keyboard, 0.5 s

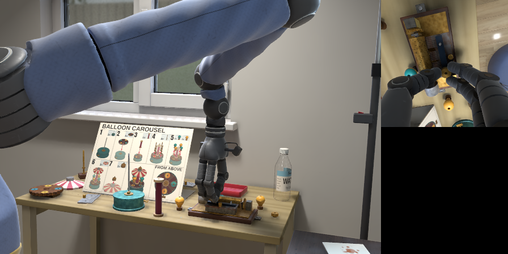R 76 378 1274, 0 100 0, -57 0 -82, 9, tips 0 -17 176, 15 15 177, -15 14 178. Camera 446, 0 14 99, 100 -2 0

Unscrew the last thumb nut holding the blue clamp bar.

> a2 r1 w1 q54 x9
